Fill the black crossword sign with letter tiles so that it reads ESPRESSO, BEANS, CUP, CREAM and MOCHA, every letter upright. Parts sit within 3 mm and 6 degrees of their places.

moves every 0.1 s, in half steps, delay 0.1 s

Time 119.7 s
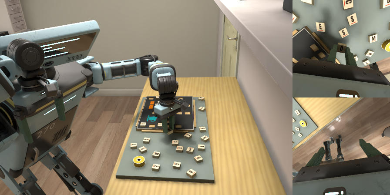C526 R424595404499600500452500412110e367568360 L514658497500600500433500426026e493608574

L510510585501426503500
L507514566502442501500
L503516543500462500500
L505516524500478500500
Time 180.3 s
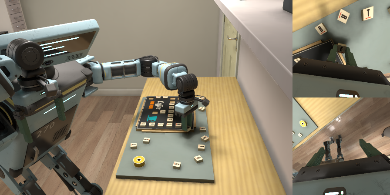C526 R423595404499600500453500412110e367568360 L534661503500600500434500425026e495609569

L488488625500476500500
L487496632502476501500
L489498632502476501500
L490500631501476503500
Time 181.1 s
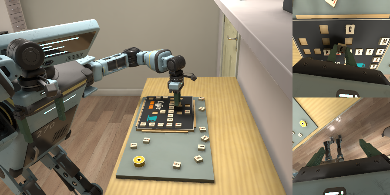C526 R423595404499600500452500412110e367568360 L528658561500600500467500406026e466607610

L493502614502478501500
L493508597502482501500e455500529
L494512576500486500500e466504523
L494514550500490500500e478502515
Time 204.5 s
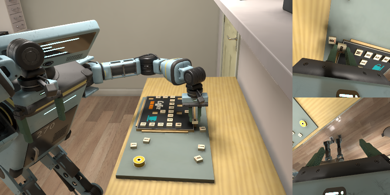C526 R423595404499600500452500412110e367568360 L544658511500600500400500501026e495607568

L470500581501406503500e469500574
L470498581499406502500e465498572
L470500581499404502500e458498573
L472500577499410502500
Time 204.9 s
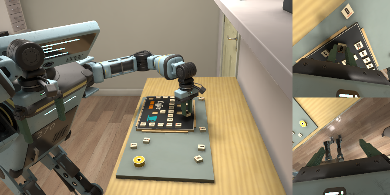C526 R424595404499600500452500412110e367568360 L536658531501600500430501429026e486607589

L474504571499416502500
L479508559499430502500
L486512544499446502500
L489516530499464502500
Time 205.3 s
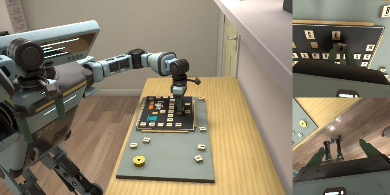C526 R423595404499600500452500412110e367568360 L532659543500600500471500404026e479608598

L492516518500478500500
L497514507500490500500
L499514502
L502510501
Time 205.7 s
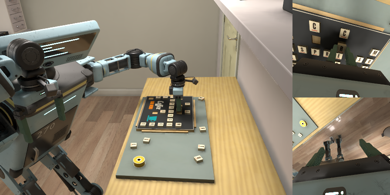C526 R423595404499600500452500412110e367568360 L530663546500600500486500401026e476608601

L502506501
L500504500
hold
hold
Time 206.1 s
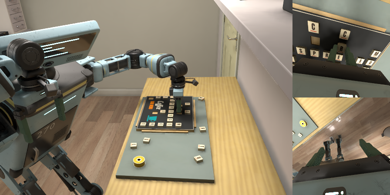C526 R424595404499600500452500412110e367568360 L530664547500600500485500401026e476609601

L500500500
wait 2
L500504500506500501500
L500506500510500502500
L500508500
L500508500
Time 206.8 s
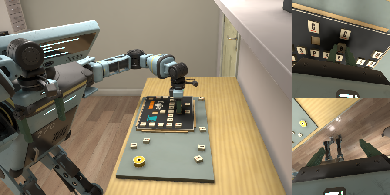C526 R423595404499600500452500412110e367568360 L530664547499600504485504401026e477609600

L500510500
L500510500500500500510
L500506500500500500507
hold
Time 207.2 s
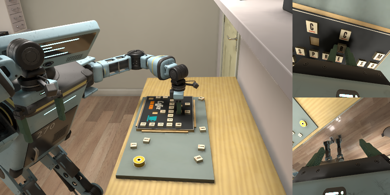C526 R423595404499600500452500412110e367568360 L530666547499600504485504401026e478609600

hold
hold
hold
hold
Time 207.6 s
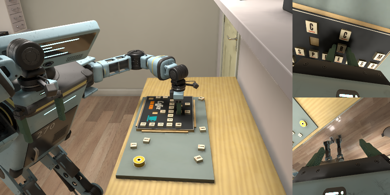C526 R424595404499600500452500412110e367568360 L530667547499600504485504401033e478609600

hold
L500488500
L501476498
L502472486501498498500
L503474468500494500503
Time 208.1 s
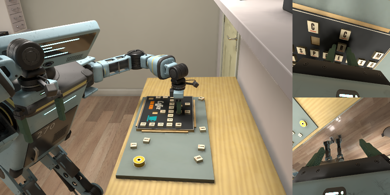C526 R424595404499600500452500412110e367568360 L530663546499600504486504401033e478609599

L505480441500490500500e528492466
L507486416498488499500e540490447
L510490391498484499500
L511496378497482501500
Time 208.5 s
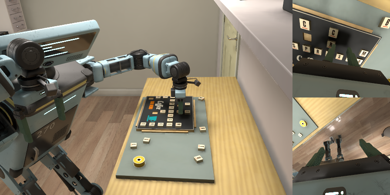C526 R423595404499600500452500412110e367568360 L532659532500600504493504400036e486607588

L511498372497482501500
L511500372498482499500
L511500372498480499500e535500393
L511500372498480499500e529496386
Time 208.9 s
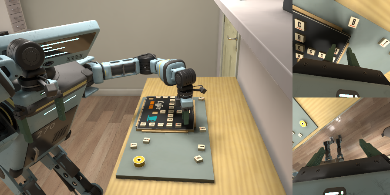C526 R424595404499600500452500412110e367568360 L535659504499600503507503400036e496608565

L512500370498482499500e520496382
L513500373498482499500e510498376
L512500381496482498500e501498381
L510504389496484498500e491500388
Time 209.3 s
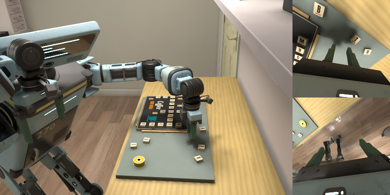C526 R424595404499600500452500412110e367568360 L537659480499600502520502402036e499608545

L509512408498486499500e485504402
L509514428499490497500
L507516453499492497500
L503516473
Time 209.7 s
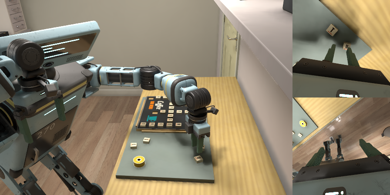C526 R424595404499600500452500412110e367568360 L539661458500600500531501405036e495608520

L503512488
L502508496500500500500
hold
L500502500
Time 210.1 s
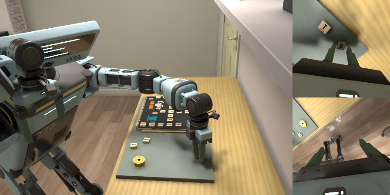C526 R424595404499600500452500412110e367568360 L540663455500600500532500405036e495609518

hold
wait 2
L500510500
L498520499
L498524499
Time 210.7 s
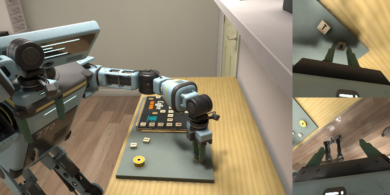C526 R423595404499600500452500412110e367568360 L540665455500600500532500405036e495610518

L500518500
L500510500
L500504500
hold
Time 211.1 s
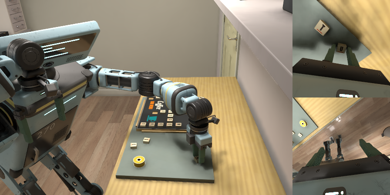C526 R424595404499600500452500412110e367568360 L539668455500600500532500405036e495612518

L500500500500500500464
hold
hold
hold
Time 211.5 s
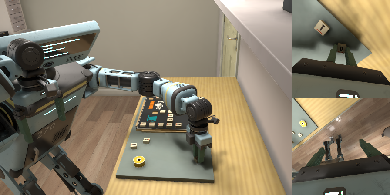C526 R424595404499600500452500412110e367568360 L539668455500600500532500405026e495612518

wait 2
L500486500
L499474502
L498466514500502500500
L498470534500504500500
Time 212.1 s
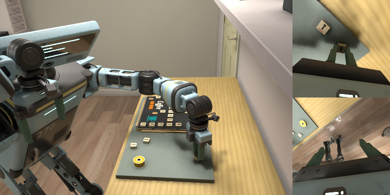C526 R424595404499600500452500412110e367568360 L539665456500600500532500405026e495611518

L499472565500508500500
L496476592499512502500e519486604
L494482617499514502500e514488626
L493488629500516500500e504496634
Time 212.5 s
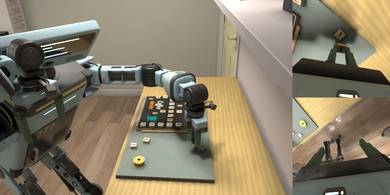C526 R424595404499600500453500412110e367568360 L539659471500600500525500403026e498608534

L492498636502516501500e490502635
L493498638502516501500e480502628
L493500638502516501500e472502621
L494502637500516500500e464500615
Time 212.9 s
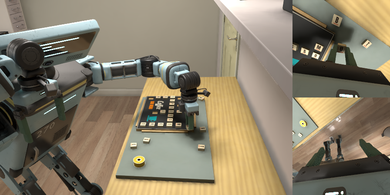C526 R424595404499600500452500412110e367568360 L537658505501600500512500401026e495608569

L495500635500516500500e457502606
L495498635500516500500e449500600
L494500637502516501500e446494592
L495500635502516501500
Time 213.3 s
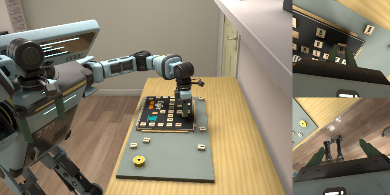C526 R423595404499600500453500412110e367568360 L535658531500600500501500400026e487608587

L495500628502516501500
L495500619500514500500
L495508598500512500500
L498514577503510499500
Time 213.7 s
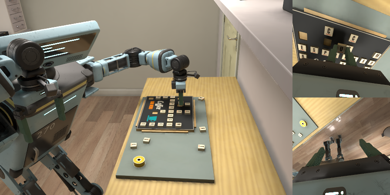C526 R424595404499600500452500412110e367568360 L533658557500600499490499401026e474607603

L500516550503506499500
L500516530
L500516515
L500514504500500500500
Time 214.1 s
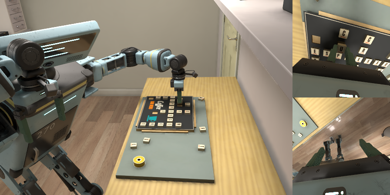C526 R424595404499600500452500412110e367568360 L533661567500600500486500401026e468608609

L500510500
L500506500
L500504500
hold
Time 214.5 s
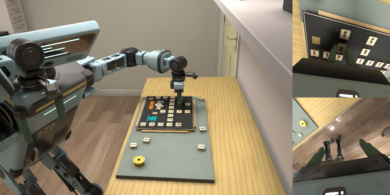C526 R424595404499600500452500412110e367568360 L533664568500600500486500401026e468608609

hold
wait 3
L501502498498502504500
L501504498499502506500
L499508497
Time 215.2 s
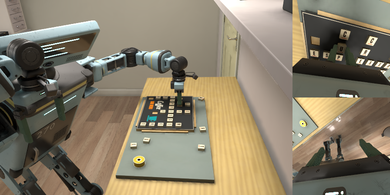C526 R423595404499600500452500412110e367568360 L533664567498600500485499401026e469608608

L498510499
L500510500
L500508500500500500510
L500508500500500500507
